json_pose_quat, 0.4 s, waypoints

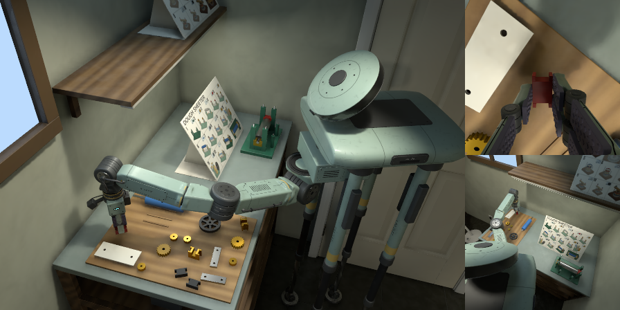R 880 75 67, 0 0 -100, 22 -98 0, 22. Base. Camera 653 1026 1082, -13 -78 -61, -99 14 3
{"arm": {"position": [0.880, 0.075, 0.067], "rotation": [0.000, -0.994, -0.109, -0.002], "gripper": 0.022}, "base": [0.000, 0.000, 0.000]}

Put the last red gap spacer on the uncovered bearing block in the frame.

{"arm": {"position": [0.755, -0.019, 0.119], "rotation": [0.002, -0.999, -0.039, 0.001], "gripper": 0.012}}
